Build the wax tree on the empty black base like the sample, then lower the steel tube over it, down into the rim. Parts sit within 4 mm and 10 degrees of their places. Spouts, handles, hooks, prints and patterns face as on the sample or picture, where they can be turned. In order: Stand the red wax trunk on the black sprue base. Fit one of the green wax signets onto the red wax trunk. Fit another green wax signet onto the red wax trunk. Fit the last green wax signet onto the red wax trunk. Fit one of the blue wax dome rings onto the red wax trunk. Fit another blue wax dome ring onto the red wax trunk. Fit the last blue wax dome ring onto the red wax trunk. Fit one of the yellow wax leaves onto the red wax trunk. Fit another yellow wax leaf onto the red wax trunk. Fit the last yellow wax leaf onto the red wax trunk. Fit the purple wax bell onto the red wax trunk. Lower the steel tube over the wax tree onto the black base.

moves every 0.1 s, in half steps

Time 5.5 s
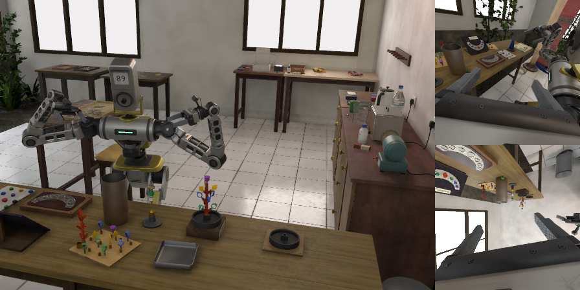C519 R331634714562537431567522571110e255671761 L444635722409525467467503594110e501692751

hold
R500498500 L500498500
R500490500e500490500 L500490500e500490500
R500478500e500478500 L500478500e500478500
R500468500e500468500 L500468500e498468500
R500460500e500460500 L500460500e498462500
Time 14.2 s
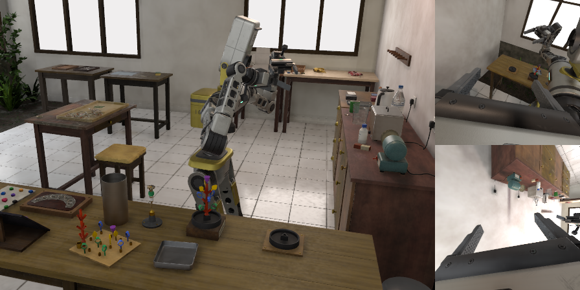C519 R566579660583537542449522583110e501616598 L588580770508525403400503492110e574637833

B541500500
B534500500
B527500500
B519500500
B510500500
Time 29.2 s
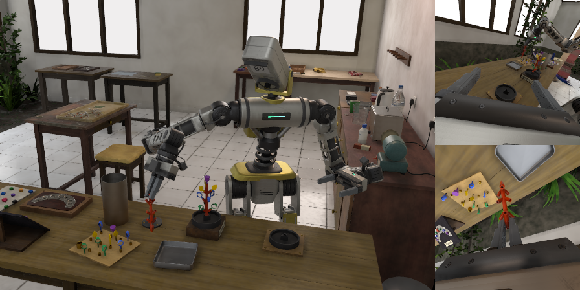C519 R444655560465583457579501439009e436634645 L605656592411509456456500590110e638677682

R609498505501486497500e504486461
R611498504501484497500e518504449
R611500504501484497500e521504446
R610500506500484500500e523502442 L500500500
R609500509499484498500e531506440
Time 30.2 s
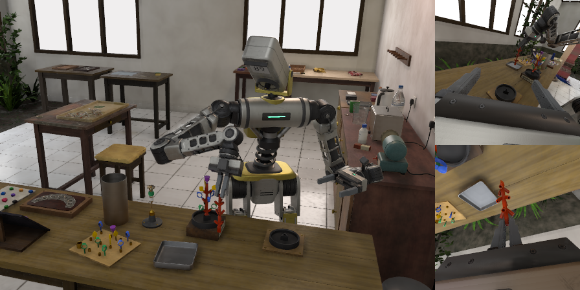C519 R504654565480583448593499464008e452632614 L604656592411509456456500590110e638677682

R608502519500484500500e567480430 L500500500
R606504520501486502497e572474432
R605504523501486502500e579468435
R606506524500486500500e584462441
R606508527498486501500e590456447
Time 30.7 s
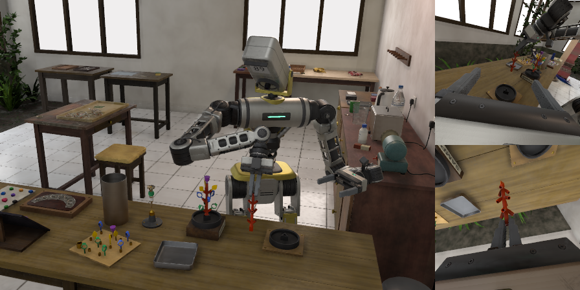C519 R536655571487583445598500478008e473625595 L604656592411509456456500590110e638677682

R605508530498488501500e598448454
R599510531500492500500e596448464
R590514531500494500500e593452475
R573520526e583456485
R555524522e564466493
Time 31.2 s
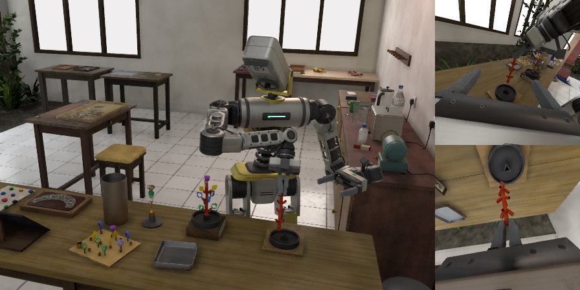C519 R561659579490582443599501485008e499611587 L604656592411509456456500590110e638677682

R533526514e539474497
R513526507e520476498
R503518501e504488500
hold
hold
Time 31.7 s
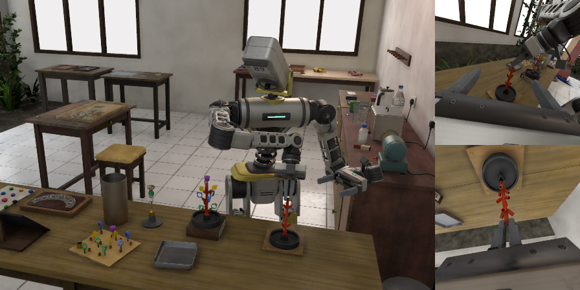C519 R566664581491582444599501485008e505607586 L604656592411509456456500590110e638677682

hold
R498498501502508499500e506490499
R498498501504518498500e514478501
R499500503504522498500
R499500503504522498500e517482502
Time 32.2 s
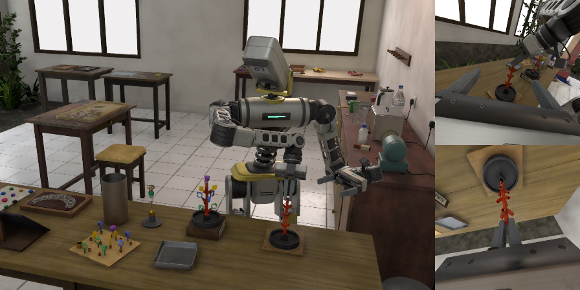C519 R566664581486583446597500475008e507604586 L604656592410509456456500590110e638677682

R498498501504518498500 Le499498498
R500498500502514499500e510482501
R500504500
R500508500500502500500
R500516500
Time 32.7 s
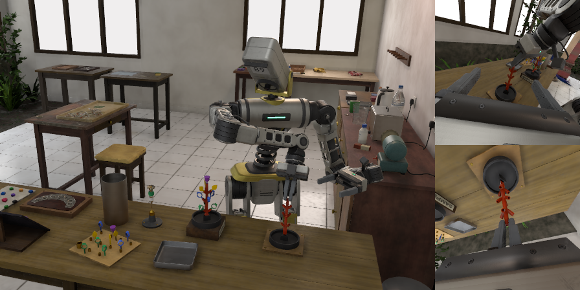C519 R565665581481584449593500464008e509601587 L604656592411509456456500590110e638677681

R500524500
R500528500
R500526500
R500520500
R500514500
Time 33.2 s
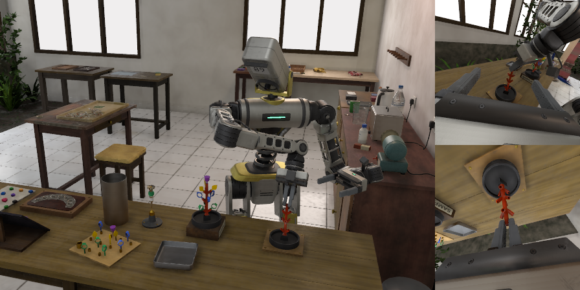C519 R565670581481584449593500464008e510605587 L604656592411509456456500590110e638677681

R500518500
hold
R497516499
R497512499
R497506499
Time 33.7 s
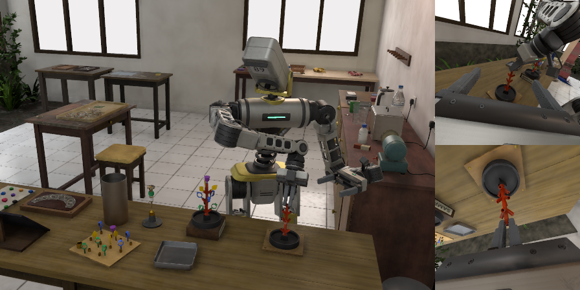C519 R566670581481584449593500464008e510605587 L604656592411509456456500590110e638677681

R497502499
hold
hold
R500502500500500500515
hold
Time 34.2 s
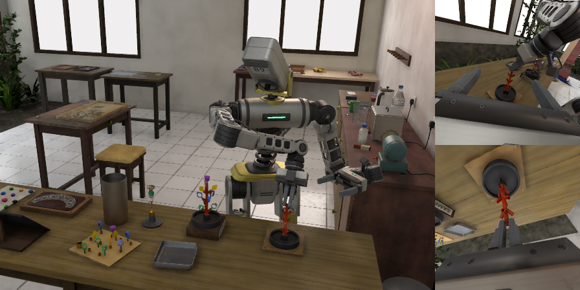C519 R565670581481584449593499464008e510605587 L604656592411509456456500590110e638677681

hold
hold
hold
hold
R502484508
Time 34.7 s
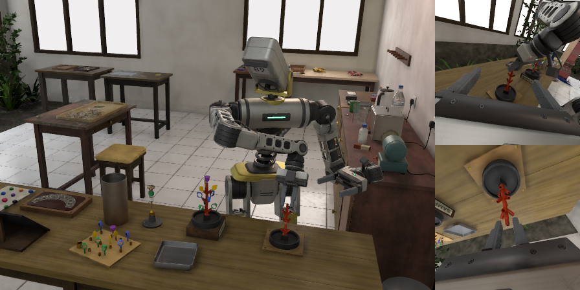C519 R565670581481584449593500464023e510605587 L604656592411509456456500590110e638677681

R502468512
R487454509
R464452501e464452501
R434466483e434446504
R411486466502502499500e400464508
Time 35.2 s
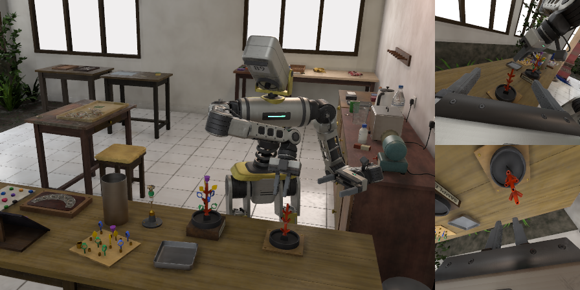C519 R558660581481584449593499465023e502595587 L605656592411509456456500590110e638676682

R399502461504502500500e388486515
R398506462504502500500
R397510465504502498500
R396512467504502498500
R395514470504502500500
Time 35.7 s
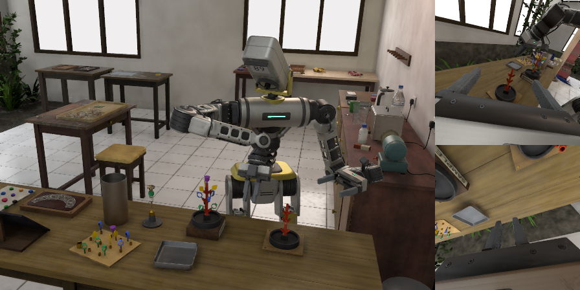C519 R527662571482586453593499463023e471595595 L604656592411509456456500590110e638677682

R396514472504502500500
R396514472504502498500
R395516475504502498500
R395516477
R394518480504502500500
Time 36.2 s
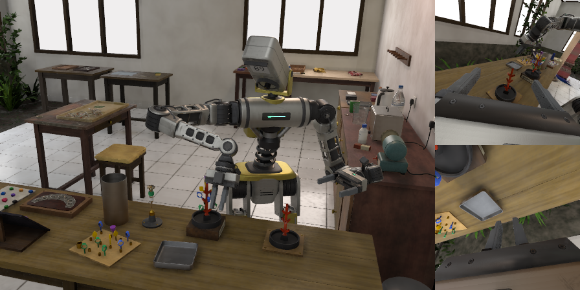C519 R499667564482588456592499462023e446600614 L604656592410509456456500590110e638677682

R394518480
R394518480504502498500
R394518485504502498500
R395518486504502498500
R393518487504502498500
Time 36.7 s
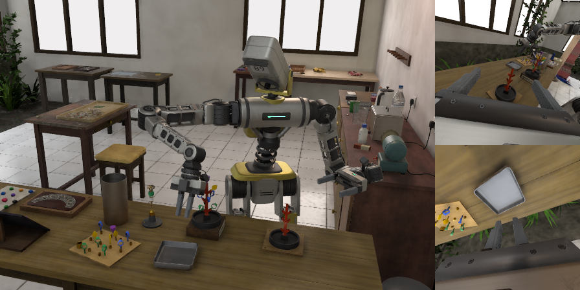C519 R470672559483590460592499460023e434605633 L604656592411509456456500590110e638677682

R393518487504502500500
R393520492504502500500
R394520493504502498500
R395520495504502498500
R393522496
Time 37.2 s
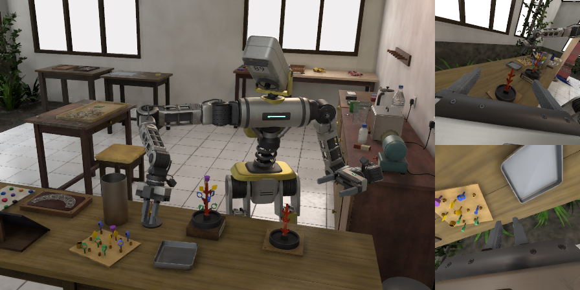C519 R440677557484592464591499458023e431607644 L604656592411509456456500590110e638677682

R393524499503502501500
R396524501504502500500
R402526503
R408528502
R424530502500502500500
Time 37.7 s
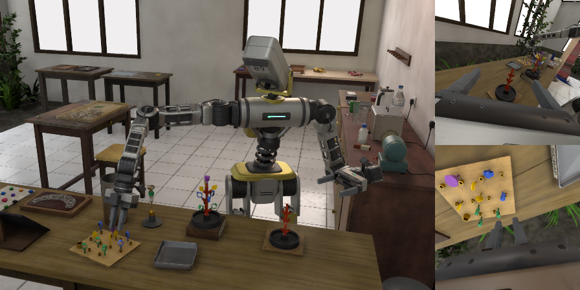C519 R413685557484593466590500457023e431608643 L604656592411509456456500590110e638677682

R444532501
R466530496
R483524493
R494514497
hold
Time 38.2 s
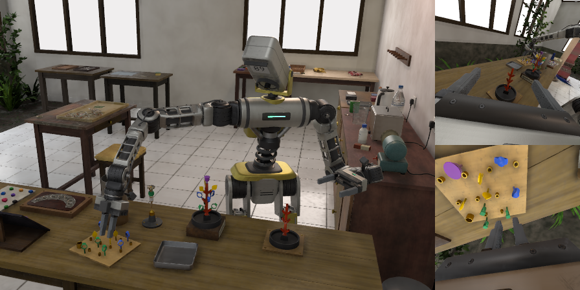C519 R407691557484593466590500456023e432609638 L604656592411509456456500590110e638677682

hold
R502500499
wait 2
R498512496500498500500
R497524490500496500500
R497532486
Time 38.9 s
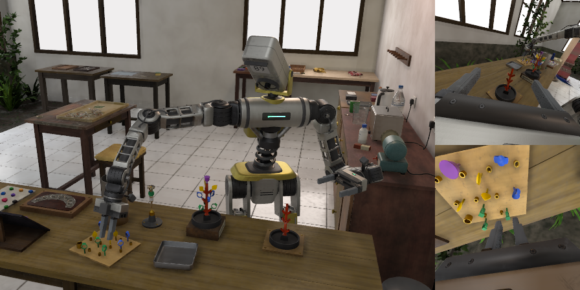C519 R406693556484593466591500458023e433610636 L604656592411509456456500590110e638677682

R495534487
R494530489
R495526491
R497518495
R498510496
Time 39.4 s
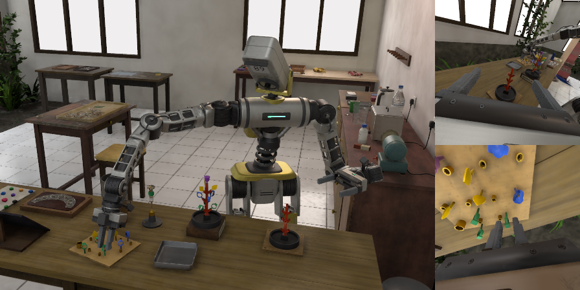C519 R405701553485593466591500458023e436613630 L604656592411509456456500590110e638677682

hold
hold
hold
R500500500500498500497
R500500500500498500497
R500500500500500500497
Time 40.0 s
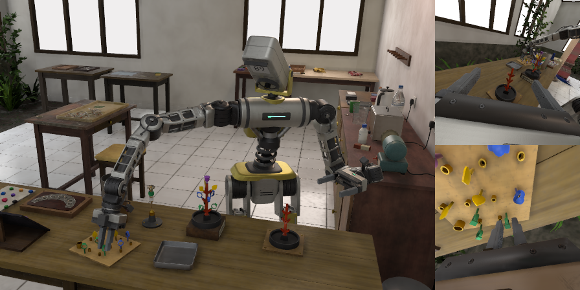C519 R405701553485593466591500459020e436613629 L604656592411509456456500590110e638677682

hold
R500500500500500500497
hold
R500500500500500500497
hold
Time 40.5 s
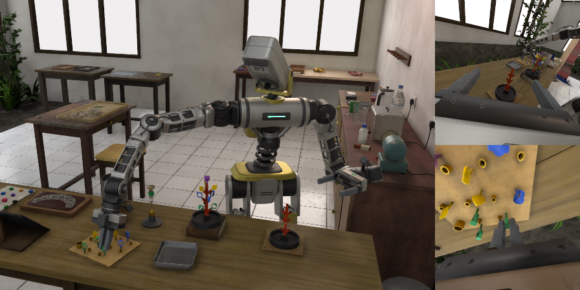C519 R405701553485593466591500459011e436613629 L604656592411509456456500590110e638677682

R500500500500500500497
hold
hold
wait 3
R500484500
R504466500
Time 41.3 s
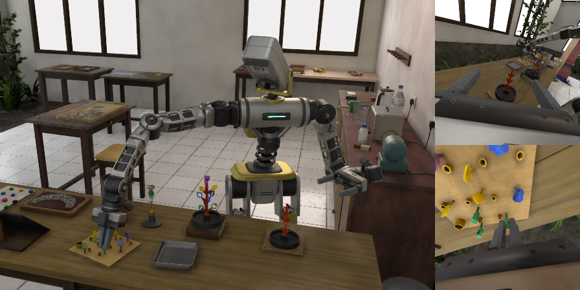C519 R405699553485593466591500459010e436613630 L604656592411509456456500590110e638677682

R524454503
R548452506503498501500
R575458508506494503500
R593468509508488507500
R601476511511482508500
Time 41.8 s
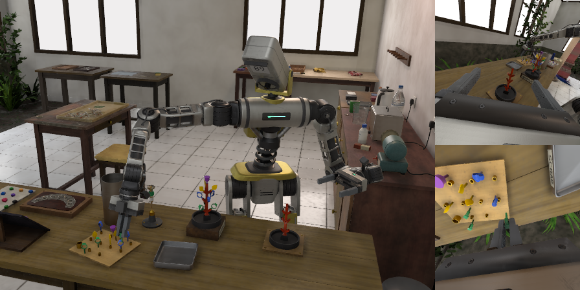C519 R423688555483594469593505465010e433608638 L604656592411509456456500590110e638677682

R600480512515480508500
R601484511517478507500
R603486510515478508500
R601488511515478508500e512492464
R601488511517478507500e515488456
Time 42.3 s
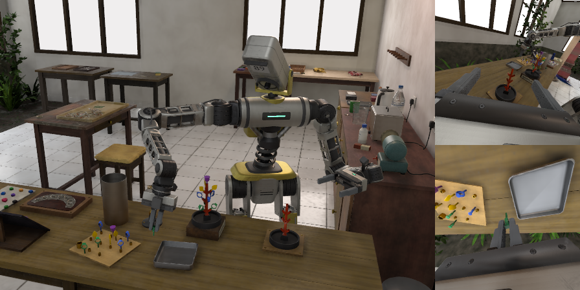C519 R451683558481596479598516486010e434607633 L604656592411509456456500590110e638676682

R602490513517478507500e521492450
R602492513517478507500e526496447
R601492511518478504500e533494443
R601492511517478502500e538490441
R604494512517478502500
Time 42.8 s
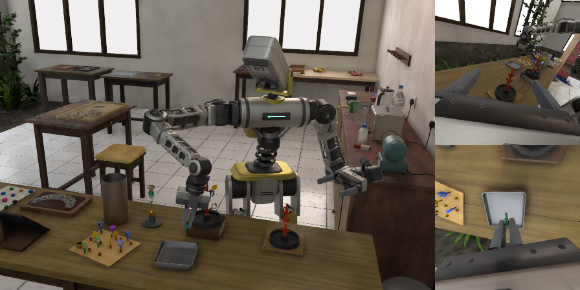C519 R479681561480597491597521510010e442605618 L604656592411509456456500590110e638677682

R604496512518478504500
R602498513518478504500
R601496511517478502500
R601496511516478500500e571496441
R602498513516476500500e574494447
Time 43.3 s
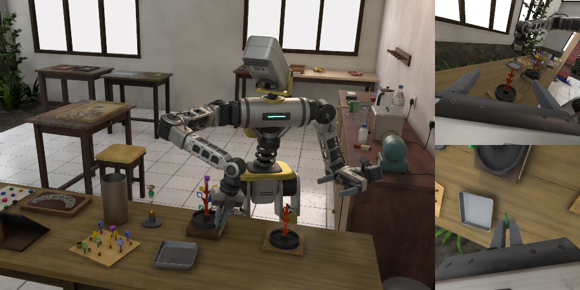C519 R504680564478598501593521531010e459604601 L604656592411509456456500590110e638677682

R602500513516478500500 Le499500498
R602500513518478499500
R602500513518478499500
R602504513517478498500
R601504511517478498500
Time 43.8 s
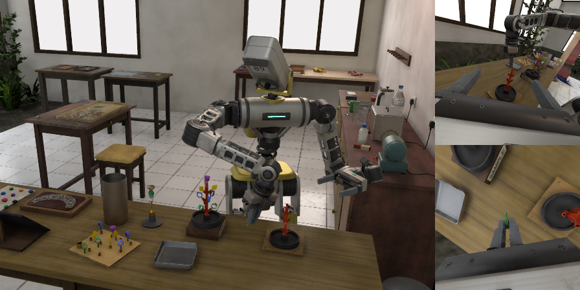C519 R535681568477596513583513555010e482606589 L604656592411509456456500590110e638677682

R602506513517478498500
R602506513517478498500
R602508513516480496500
R598510513513484495500
R590512515510486497500
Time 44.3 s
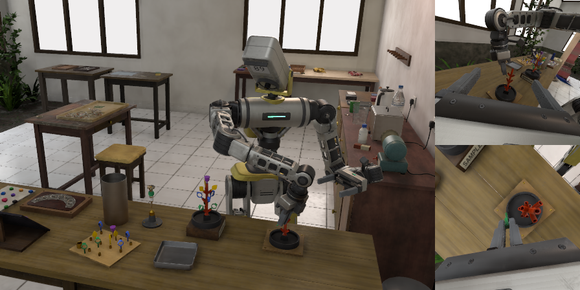C519 R563683572476594523572502570010e510612587 L604656592411509456456500590110e638677682

R576514514
R559516513502496499500
R536518512
R515518510
R503512505
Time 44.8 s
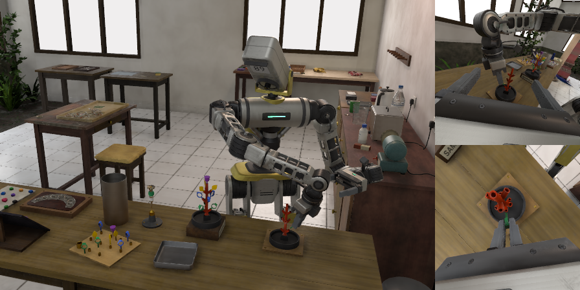C519 R574687575475594524569500572010e523616590 L604656592411509456456500590110e638677682

hold
hold
hold
R497504499501500502500
R495508503
R496510505
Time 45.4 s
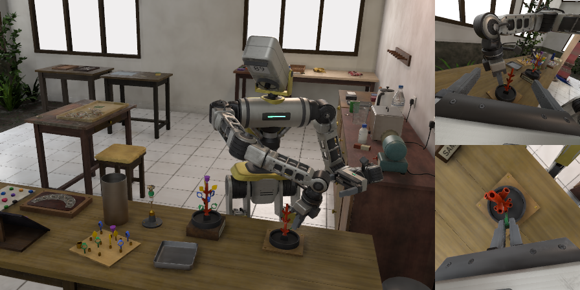C519 R573688575475594524569500572010e524617590 L604656592411509456456500590110e638677682

R495508503
R493508504
R494508506
R494504506496500497500
R493502508493500495500
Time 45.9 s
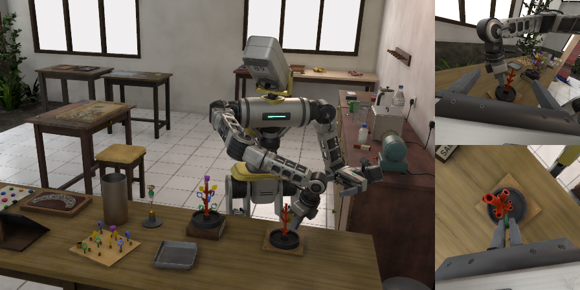C519 R572690577475594523569501572010e521617589 L605656592411509456456500590110e638677682

R490506510493500492500
R488512511497500495500
R489514513499500498500
R489514513500500500500
R488514511
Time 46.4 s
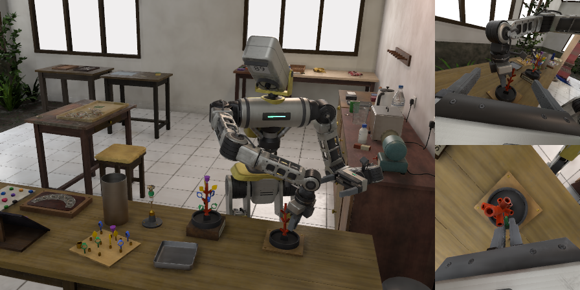C519 R571691578480596518569501572010e515617588 L605656592411509456456500590110e638677682

hold
R493510508505500504500
R496506505507500508500
R499506503510500510500
R500504500510500510500
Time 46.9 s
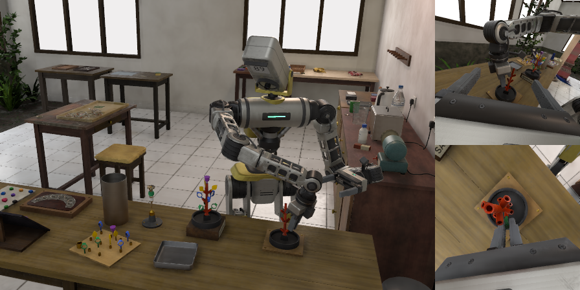C519 R571691578478596520569501572010e518617589 L604656592411509456456500590110e637677682

R500504500
hold
hold
R497502504498500501497
R494502506497502499500
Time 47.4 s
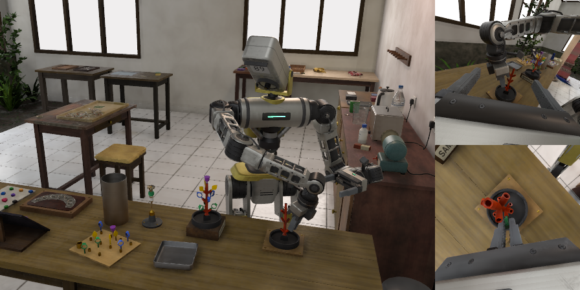C519 R571691578475594523569501572010e520618589 L604656592411509456456500590110e638677682

R491506509496502497500
R488510511496500497500
R487514514499500498500
R485518515500500500500
R485520515
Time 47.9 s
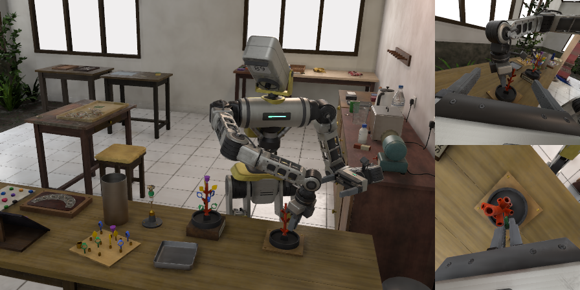C519 R571691578480596518570502571010e516617588 L605656592411509456456500590110e638677682

R483522516
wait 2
R486518512
R488514511506500506500
R490510507508500507500
R494508506508498507500
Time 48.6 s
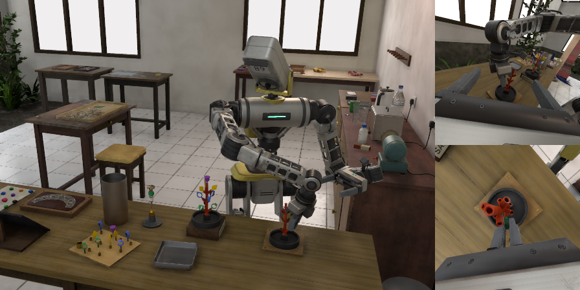C519 R571691578479596519570502571010e517617588 L605656592410509456456500590110e637677682

R496506502507498510500
R498506501508500511500
R498506501507500508500
hold
hold
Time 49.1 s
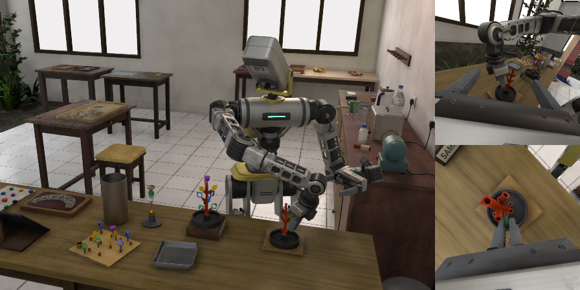C519 R571691578473593524570502572010e522618590 L604656592411509456456500590110e638677682

R495502503
R494502506498500501500
R490508510496500500500
R486514512497500499500
R483518516499500498500
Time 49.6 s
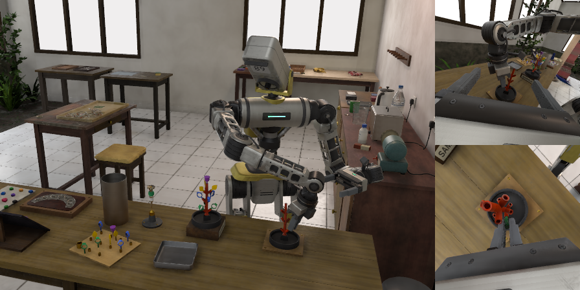C519 R571691578476595520570503571010e519617589 L605656592411509456456500590110e638677682

R482522517500500500500
R481526519
R479528520
R479528520
R480526518
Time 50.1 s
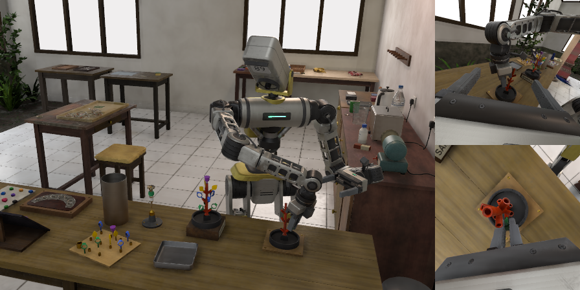C519 R570692578477596518570503571010e517617588 L605656592411509456456500590110e638677682

R485520515
R488514511507498508500
R492508507509498509500
R497504504509500509500
R500502500507500510500
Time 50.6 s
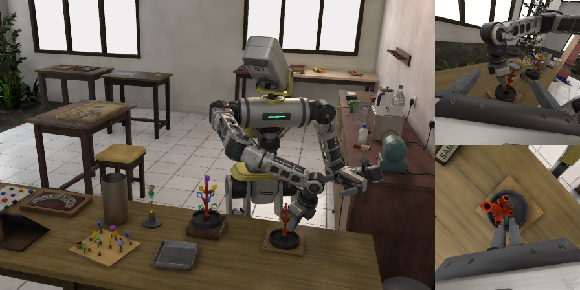C519 R570692578473594522570503572010e520618589 L604656592410509456456500590110e637677682

R502502499507500510500
R501502497506500506500
hold
R500500500
hold
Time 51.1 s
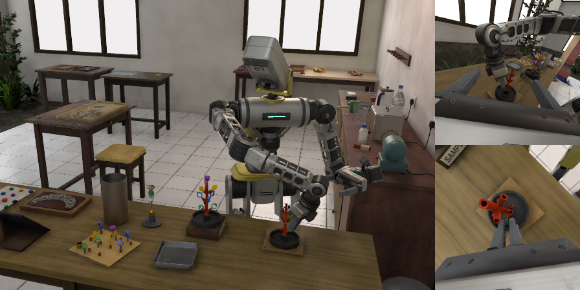C519 R571692578469592525570503572010e524619590 L604656592411509456456500590110e638677682

R501500502500500500513
hold
R500500500
hold
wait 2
R504484495
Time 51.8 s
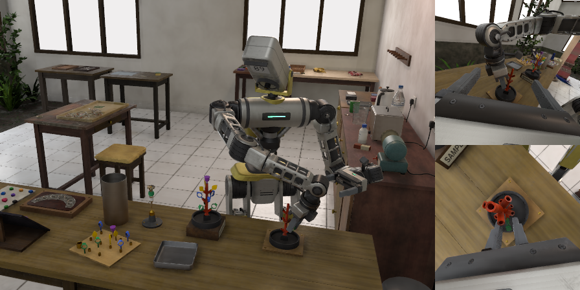C519 R571692578469592525570503572023e524619590 L604656592411509456456500590110e638677682

R505468493
R496452484
R478444471
R444454464500496500500
R415472464500492500500
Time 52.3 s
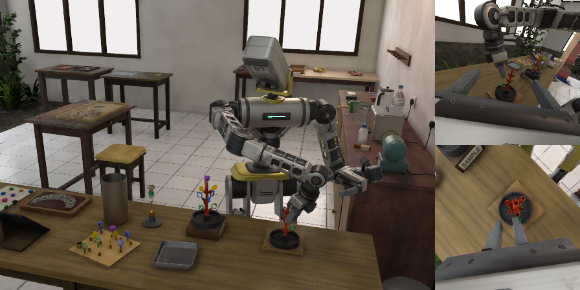C519 R568681573469592525569503572023e519612588 L605656592411509456456500590110e638677682

R400484466500488500500
R397492469500484500500
R397496474500480500500
R395498477500478500500
R393500478499478503500
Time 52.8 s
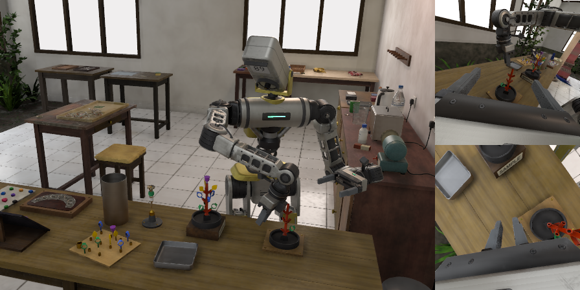C519 R541678565467592520558503581023e495607587 L605656592410509456456500590110e638677682

R395502482499478503500
R396502484499478503500
R393502487499478503500e425480525
R392502490501478502500e427484528 Le500500500
R395502491502478504500
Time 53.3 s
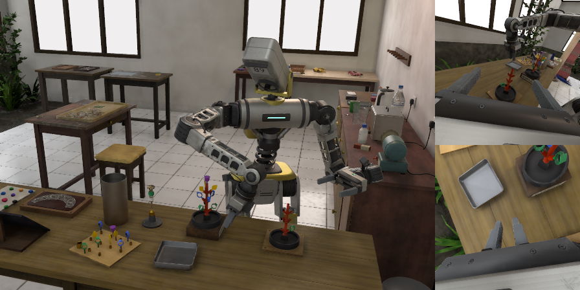C519 R511678561462592511539505592023e473604593 L604656592410509456456500590110e638677681

R393504492500480504500
R392506494500480504500
R393504496502478504500
R394504498502478504500
R393506499500478504500
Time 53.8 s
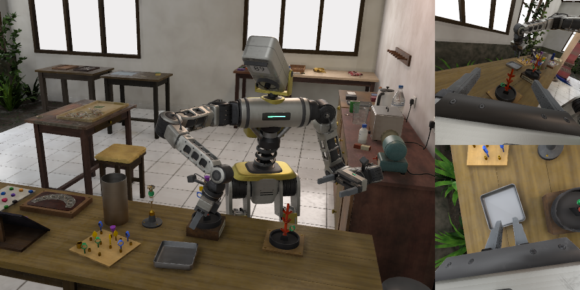C519 R479679559457590504518505598023e455603604 L604656592410509456456500590110e638677682

R394506501500478504500
R393506503502480504500
R394506505503480505500e456500553
R393508508501478506500e460502553
R396508509501478506500e462504557
